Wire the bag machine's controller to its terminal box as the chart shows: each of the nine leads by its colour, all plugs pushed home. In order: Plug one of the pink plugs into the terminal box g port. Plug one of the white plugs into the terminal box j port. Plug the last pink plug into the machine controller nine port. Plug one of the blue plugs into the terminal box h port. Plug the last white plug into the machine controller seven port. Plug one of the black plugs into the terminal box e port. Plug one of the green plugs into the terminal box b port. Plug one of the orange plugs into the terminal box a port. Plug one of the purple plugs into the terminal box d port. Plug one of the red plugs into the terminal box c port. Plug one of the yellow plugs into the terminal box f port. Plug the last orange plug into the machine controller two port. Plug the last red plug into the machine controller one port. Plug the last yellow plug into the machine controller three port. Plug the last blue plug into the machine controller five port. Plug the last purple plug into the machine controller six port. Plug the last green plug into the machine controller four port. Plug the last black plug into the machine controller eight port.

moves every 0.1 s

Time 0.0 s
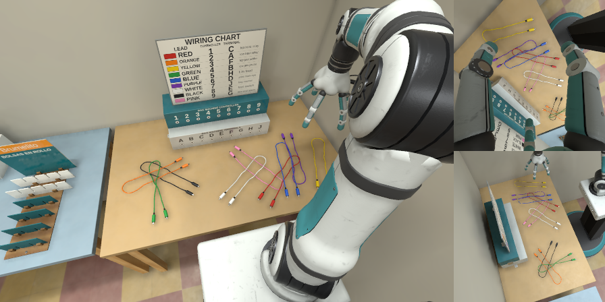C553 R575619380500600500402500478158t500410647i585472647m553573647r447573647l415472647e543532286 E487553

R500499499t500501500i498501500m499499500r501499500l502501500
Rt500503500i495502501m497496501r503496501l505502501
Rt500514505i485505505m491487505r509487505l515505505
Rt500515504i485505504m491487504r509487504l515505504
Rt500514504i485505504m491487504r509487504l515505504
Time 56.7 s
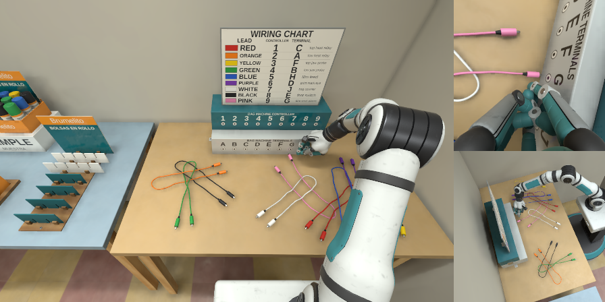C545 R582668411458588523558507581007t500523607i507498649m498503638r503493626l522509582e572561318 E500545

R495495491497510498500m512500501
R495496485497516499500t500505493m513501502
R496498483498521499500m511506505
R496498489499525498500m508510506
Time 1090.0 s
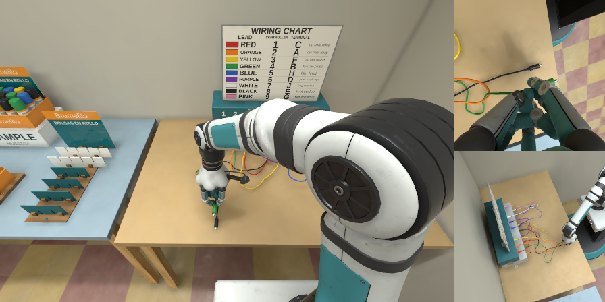C545 R489652344500599485404495472014t500525606i512491651m506507646r505490625l524510579e534536279 E500545

R495484508501517500500
R495485509501517500500
R496486509501517500500
R497487509501517500500
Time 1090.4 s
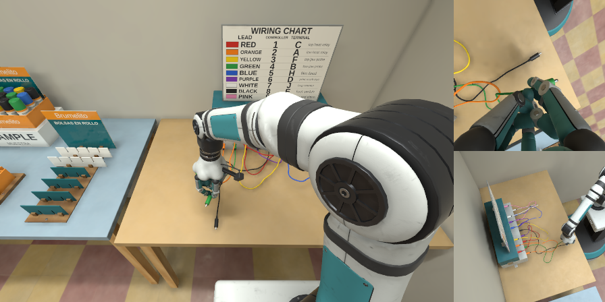C545 R487646349496599487400496498014t500525604i512491651m506507646r505490625l523510579e534536279 E500545

R497487509501518500500
R498488508501519500500
R498488509501519500500
R499489509501518500500
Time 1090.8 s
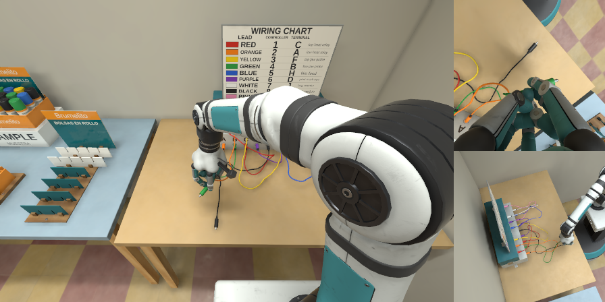C545 R485641353493599490404496526014t500525606i512491651m506507646r505490625l524509579e535536278 E500545

R499490509500519500500
R500490509500519500500
R500490509501519500500
R500490509501520500500
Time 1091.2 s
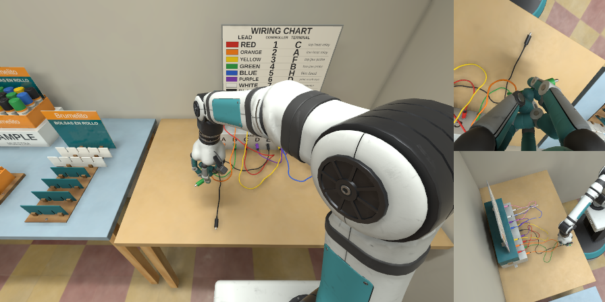C545 R484637358491599493415496553014t500525605i512491651m506507646r505490625l523510579e535536279 E500545

R501491508500520500500
R501492508500519500500
R502492509500519500500
R503493509500520500500
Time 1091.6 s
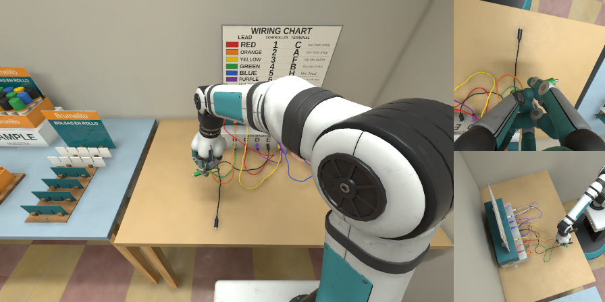C545 R484633362490599496435497576014t500525605i512491651m506507646r504490625l523510579e535536279 E500545

R504494508500520500500
R504494508501520501500
R505494509501520501500
R506494509500520500500
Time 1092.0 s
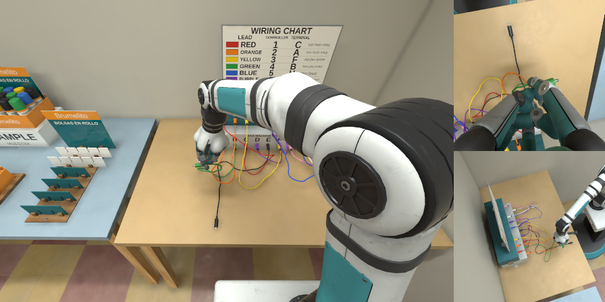C545 R486631366488599500461496592014t500525605i512491651m506507646r505490625l523510579e536536280 E500545

R506495508500520500500
R507496508500519501500
R508496508500519501500
R509496509500520500500
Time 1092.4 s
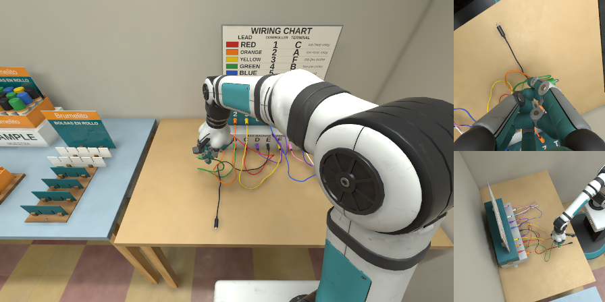C545 R488630370488599503490496599014t500525604i512491651m506507646r504490625l523510579e536536280 E500545

R509497509501519500500
R510498508501519501500
R511498508500519501500
R511498509500519501500
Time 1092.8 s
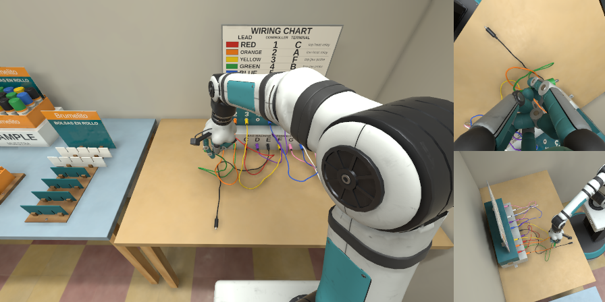C545 R492629375489599506520496598015t500525606i512491651m506507646r505490625l524510579e537537281 E500545

R511498509501518501500
R512498509501518501500
R513499508501518501500
R513499509501517501500
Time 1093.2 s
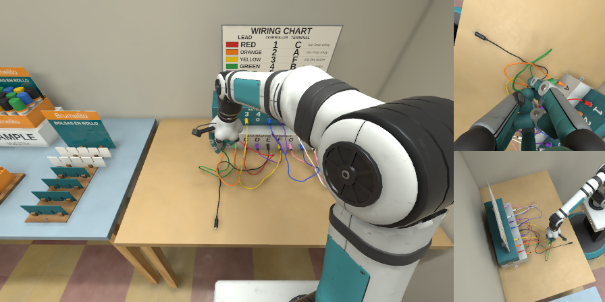C545 R497629379489599510547496588014t500525604i512491651m506507646r504490625l523510579e537537281 E500545

R514499509501517500500
R515500509502517500500
R515500510502516501500
R516500510502515501500
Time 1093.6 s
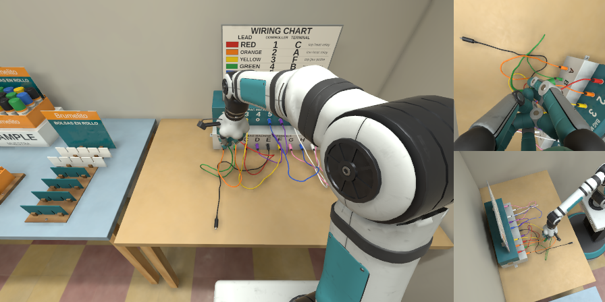C545 R503629384492599515568495574014t500525606i512491651m506507646r505489625l524509579e538537282 E500545

R517501510502515501500
R518501509502515501500
R518501510502515501500
R517502510502514500500
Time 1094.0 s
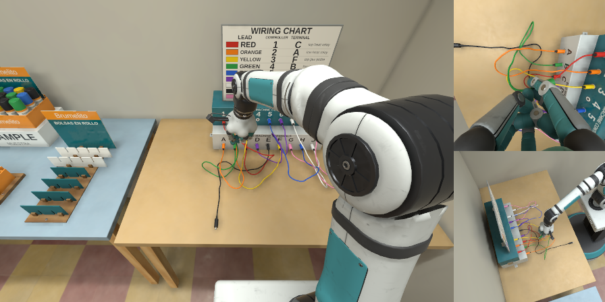C545 R510630389494598519583494556014t500525605i512491651m506507646r505490625l523510579e539537283 E500545

R516501509501513500500
R513500507501511500500
R508500503501506500500
R504500500501502500500
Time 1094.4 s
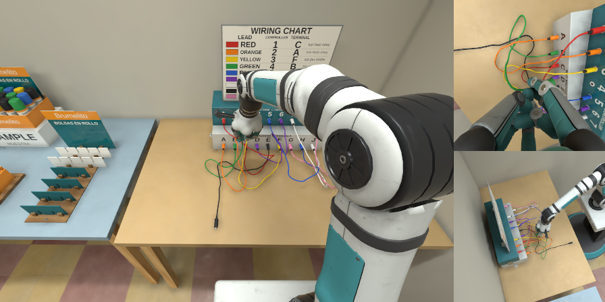C545 R516631392497598521590494542014t500525605i512491651m506507646r504490625l523510579e540538285 E500545

hold
hold
hold
hold
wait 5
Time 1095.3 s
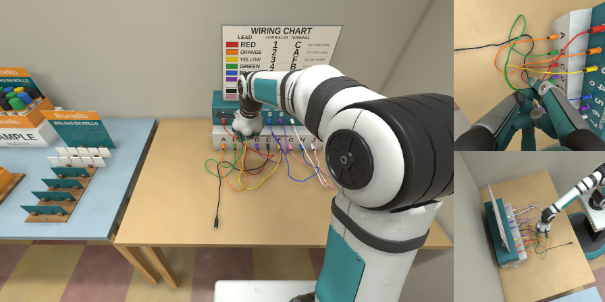C545 R516631392497598521590494542014t500525605i512491651m506507646r504490625l523510579e540537285 E500545

R507502504500501500500
R513506509
R517508513499502500500
R517508513
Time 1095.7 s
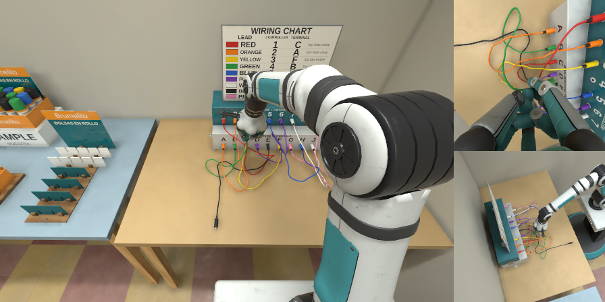C545 R521634397498598520591494540014t500525605i512491651m506507646r504490625l523510579e540539289 E500545

R518509513500502500500
R518509512500502500500
R518509513500502500500
R517509514500502500500
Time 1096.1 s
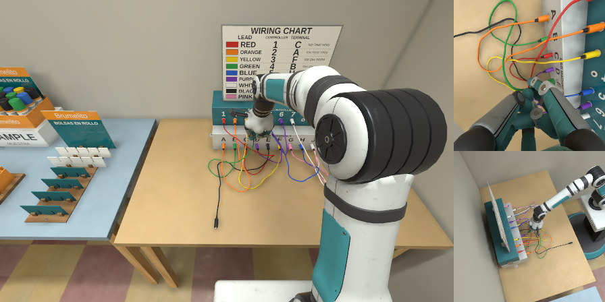C545 R529638403498598519593494538014t500525605i512491651m506507646r504490625l523510579e541541295 E500545

R516508516
R514507517500501500500
R511507519
R508506521500501500500
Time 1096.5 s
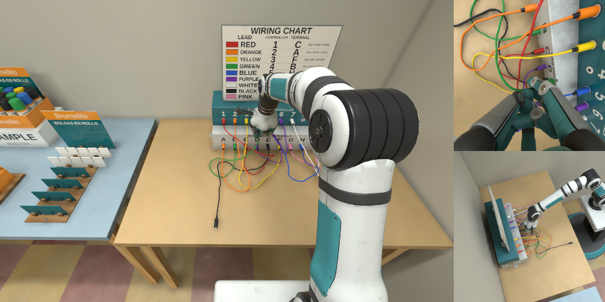C545 R534642411498598519593495536014t500525604i512491651m506507646r504490625l523510579e542545303 E500545

R506506522
R505505522
R504504522
R503503522
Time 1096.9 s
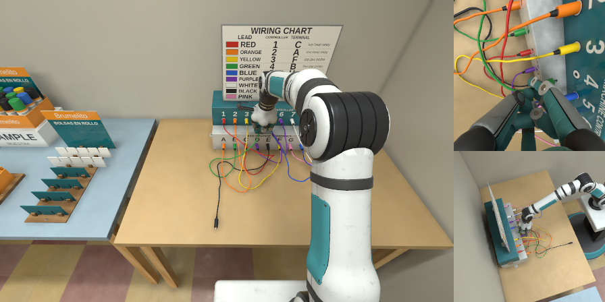C545 R536645421499598519593495536014t500525606i512491651m506507646r505490625l524510579e542551312 E500545

R503503519
R502501515
R501500507
R501499501501500500500
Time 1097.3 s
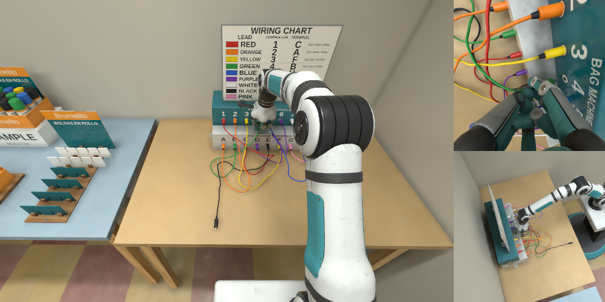C545 R536646427499598519593495536014t500525604i512491651m506507646r504490625l523510579e542556317 E500545

hold
hold
hold
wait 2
Ri498509497m496498500
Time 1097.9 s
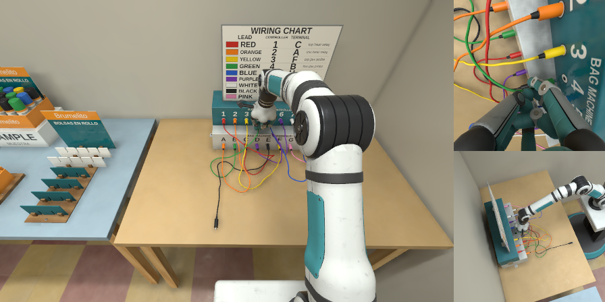C545 R536646427499598519593494536014t500525604i512491651m506507646r504490625l523510579e542556317 E500545

Rt500503494m494497499
Rt500503494m493497499
Ri498507498m497494498
Rt500503494i498506498m501492498
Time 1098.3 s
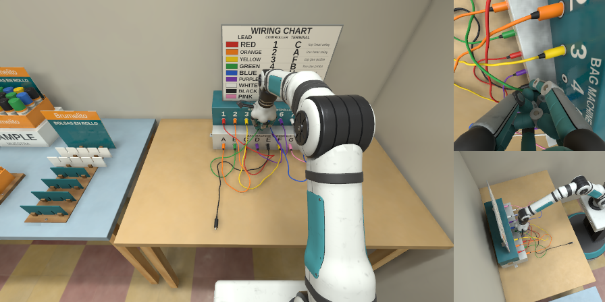C545 R536646427499598519593494536013t500525605i513496649m499508646r505489625l524510579e542556317 E500545

Rt500503495i498506498m507491499
hold
hold
Rt500503494m506501500
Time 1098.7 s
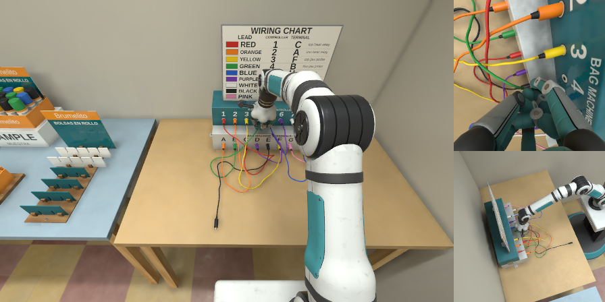C545 R536646427499598519593494536013t500525604i516495650m502506647r504490625l523510579e542556317 E500545

Rt500503494m508502501
Rm510501501
Rt500503494i495506497m511499500
Rt500503495i495506497m510496499
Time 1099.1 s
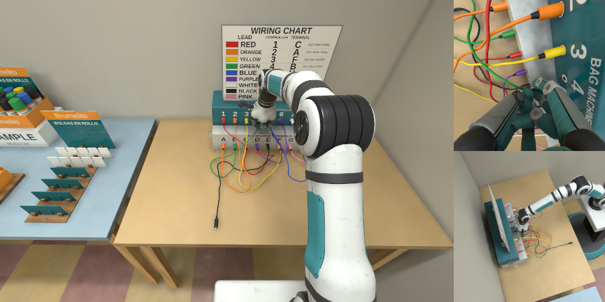C545 R536646427499598519593494536016t500525606i518498651m506510647r505489624l524509579e542556317 E500545

Ri496506497m508493498
hold
hold
R499494493
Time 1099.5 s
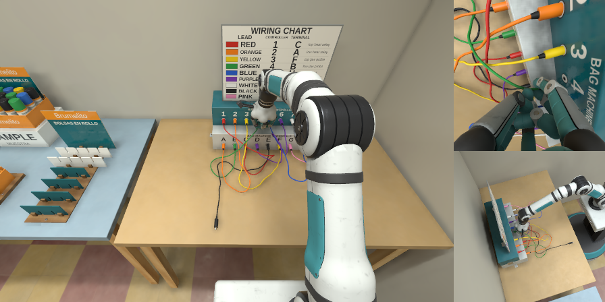C545 R536645427499598519593494536017t500525605i520498651m509510647r504490625l523510579e542556317 E500545

R497489486
R495486481
R494487480500499500500
R493488480
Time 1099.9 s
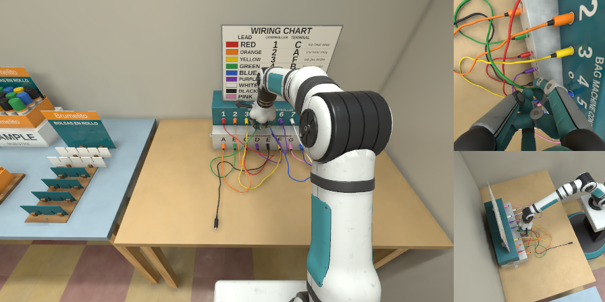C545 R533640419499598520593494536017t500525606i520498651m509509647r504490625l524510579e542550310 E500545

R491490479499498500500
R490492479499497500500
R490493479499497500500
R490493479499497500500
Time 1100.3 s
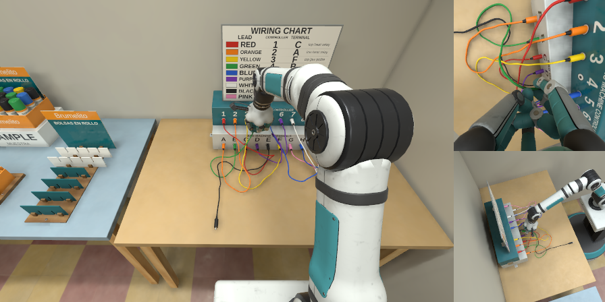C545 R528637410498598519591494540017t500525606i520498651m509509647r504489624l524509579e541545303 E500545

R489493479499497500500
R488494480500496500500
R489495480500495500500
R489495480499494501500
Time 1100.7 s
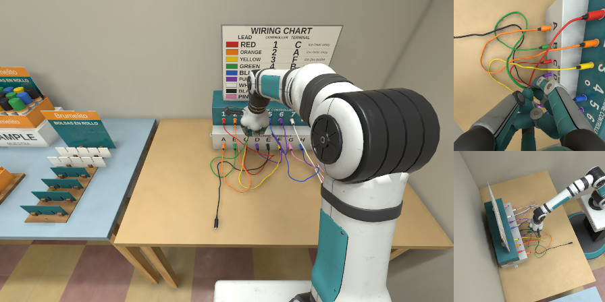C545 R523635402497598518588494546017t500525605i520498651m509509647r504490625l523510579e540542295 E500545

R489495481499493501500
R489496483499491500500
R489496483499490499500
R489496484499489500500
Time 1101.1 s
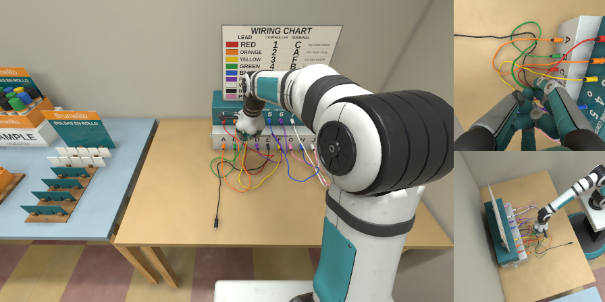C545 R518634395495598517582494556017t500525606i520498651m509509647r505489624l524509579e540539290 E500545

R490496485499488500500
R490497486499486500500
R490497487499485500500
R490498488499485500500
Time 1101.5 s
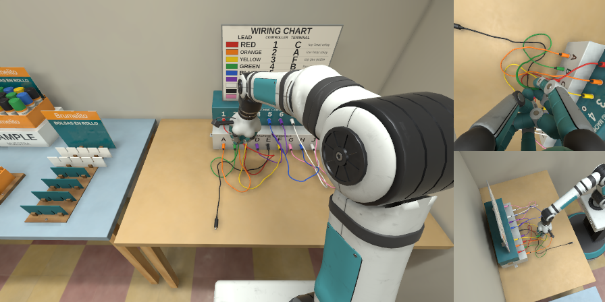C545 R512633389492599514567495574017t500525605i520498651m509509647r504490625l523510579e539538286 E500545

R491498489499485500500
R491498489499485500500
R491498489499484499500
R491498490499483499500
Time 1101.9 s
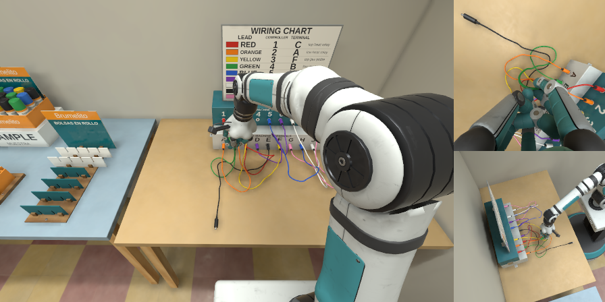C545 R508632384490599510547495588017t500525606i520498651m509509647r504489625l523509579e539537285 E500545

R491499490499483500500
R492499490499484500500
R493499490500483499500
R493499491500482499500
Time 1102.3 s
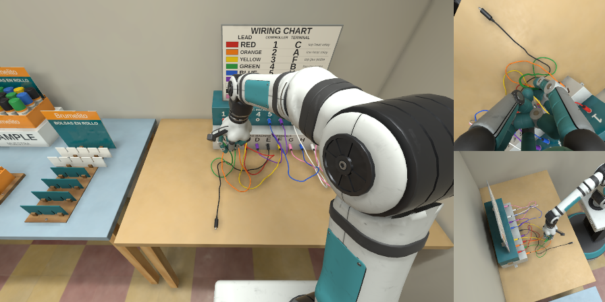C545 R504632380489599507522496597017t500524607i520498651m509509647r505489624l524509578e538537284 E500545

R494499491499482500500
R495499491499482500500
R495500491500482500500
R495500491500482500500
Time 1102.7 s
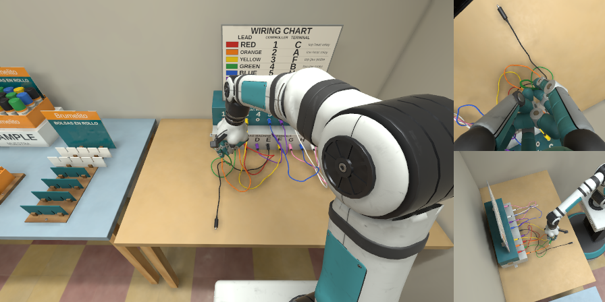C545 R501633377488599503495496600017t500525605i520498651m509509647r504490625l523510579e538537283 E500545

R496499492500481500500
R496499493500481500500
R496500492500481499500
R497501492500481499500
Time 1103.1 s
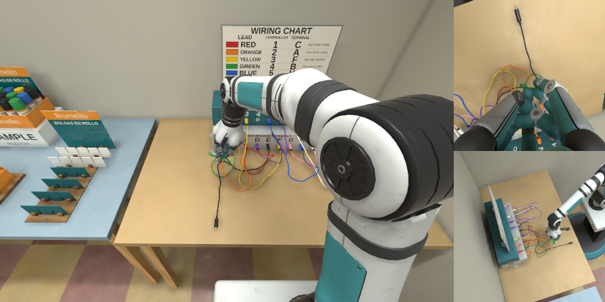C545 R499633374489599499466497594017t500525606i520498651m509509647r504489625l524509579e537537283 E500545

R497500492500481500500
R497500493500480500500
R497500493500480500500
R498501493500480500500
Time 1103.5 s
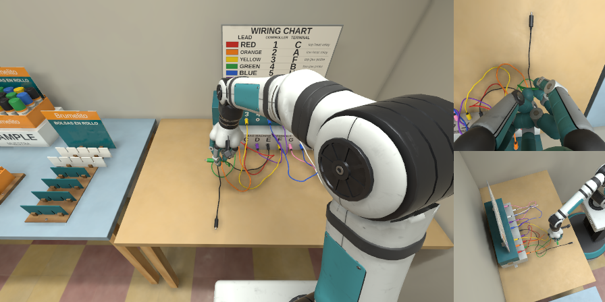C545 R497634371489599496439497579017t500525606i520498651m509509647r504489624l523509579e537537283 E500545

R498501493500480500500
R499501493500481500500
R499501493501481500500
R499502494501480500500
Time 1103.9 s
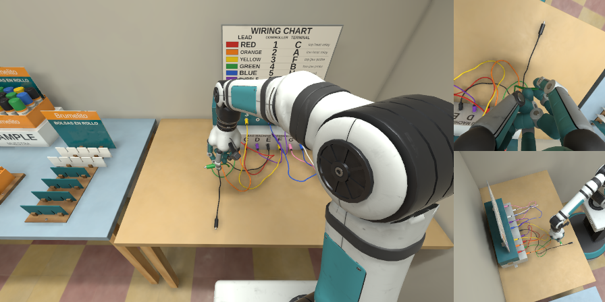C545 R496634368491599494421496561017t500525605i520498651m509509647r504490625l523510579e537537283 E500545

R500502494500479500500
R501502494500480500500
R501501494500481500500
R501500496500488500500
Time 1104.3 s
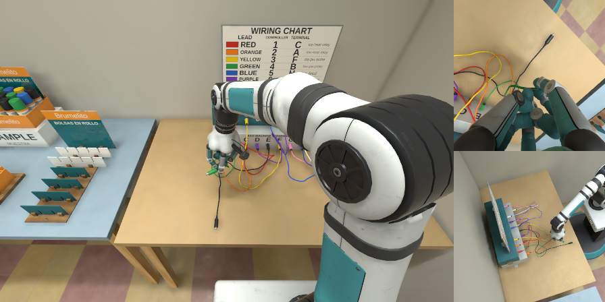C545 R496636366493599492405496531017t500525606i520498651m509509647r505489624l524509579e536537283 E500545

hold
hold
hold
R502501497500492500500
R502502495500483500500
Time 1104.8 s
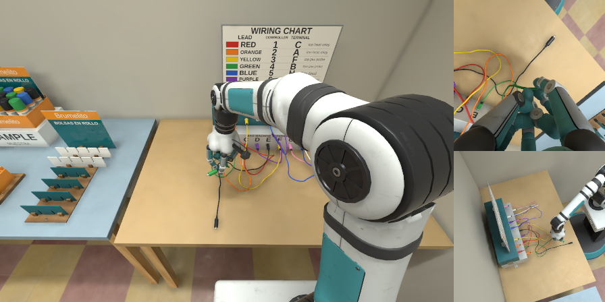C545 R496636366494599491403496526017t500525605i520498651m509509647r504490625l523510579e536537283 E500545

R502502494500480500500
R503502494501479500500
R503502495501479500500
R503502495500480500500
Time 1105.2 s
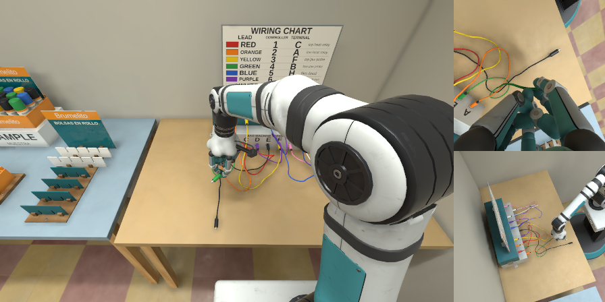C545 R497637364496599490400496498017t500525605i520498651m509509647r504490625l523510579e536537282 E500545

R504503495500480500500
R504503495500480500500
R504503496500480500500
R505503496500480500500
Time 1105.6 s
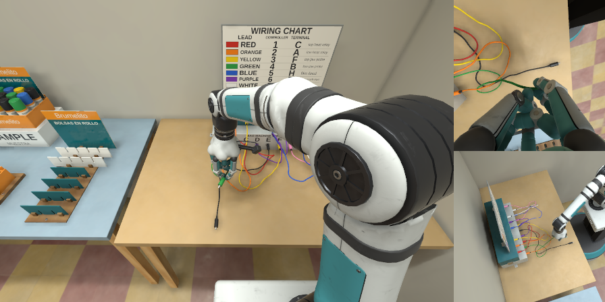C545 R498639362500599490407496464017t500525606i520498651m509509647r505489624l524509579e536537282 E500545

R506504497500480500500
R506504497500481500500
R506504497500481499500
R507504498500481499500
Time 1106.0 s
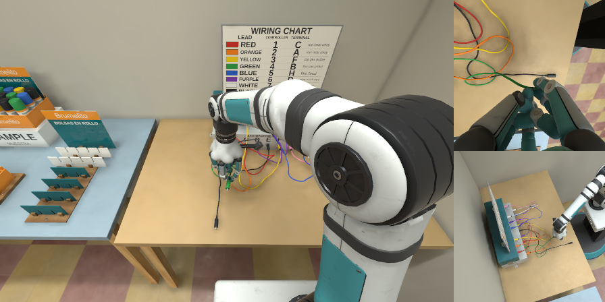C545 R501641361504599490422497438017t500525605i520498651m509509647r504490625l523510579e535537282 E500545

R508505499500481500500
R508505499500481500500
R509505500500481499500
R510506501499482499500
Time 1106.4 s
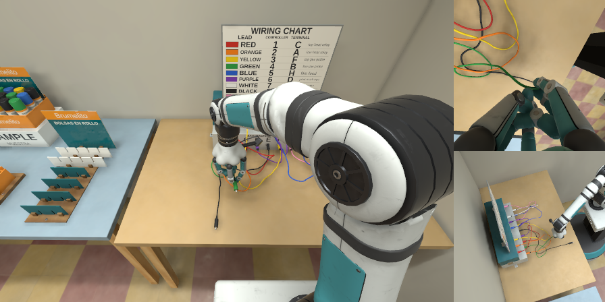C545 R504644361507599491443497418017t500525606i520498651m509509647r505489624l524509579e536537282 E500545

R510506501499482500500
R510506501500482500500
R510506501500483499500
R510506502500483499500
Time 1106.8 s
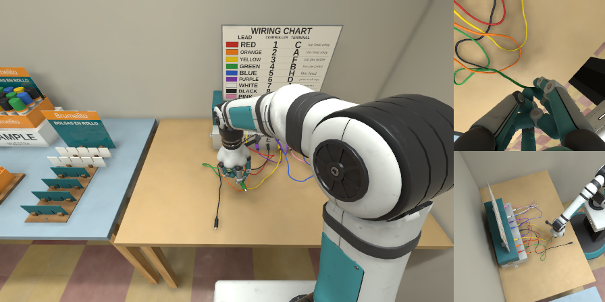C545 R508647362510599492467496406017t500525605i520498651m509509647r504490625l523510579e536537283 E500545

R510506501500484499500
R509504500500486499500
R505502500500492500500
hold
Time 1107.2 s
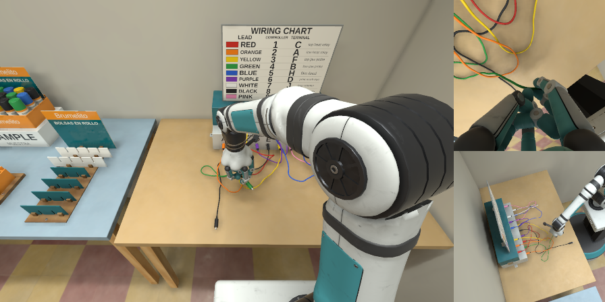C545 R511649363512599494486496401017t500525605i520498651m509509647r504489625l523510579e536537284 E500545

R501499499
hold
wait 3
R501502503500495500500
R501505507500490499500
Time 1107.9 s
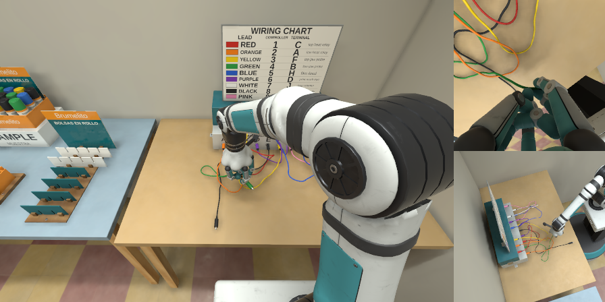C545 R511650364512599494489496401017t500525605i520498651m509509647r504490625l523510579e536538285 E500545

R500507508500488499500
R500507508500488499500
R500507509500488499500
R500507510500488499500
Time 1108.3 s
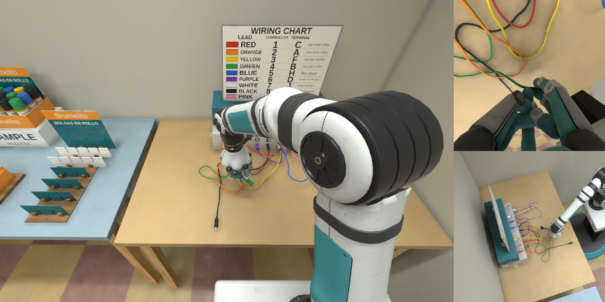C545 R511653368515599496507495400017t500525606i520498651m509509647r504489625l524509579e534539289 E500545

R501508509500488499500
R501509509500489498500
R501509510501490498500
R500509511501491499500
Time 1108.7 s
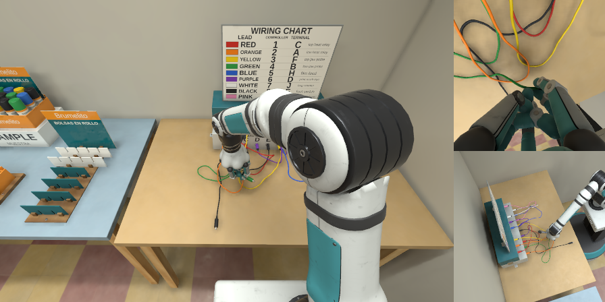C545 R511658373518598499524495403017t500525605i520498651m509509647r504489625l523509579e532542293 E500545

R500510511500491499500
R501511511500492499500
R501510510501493499500
R500508509501494499500
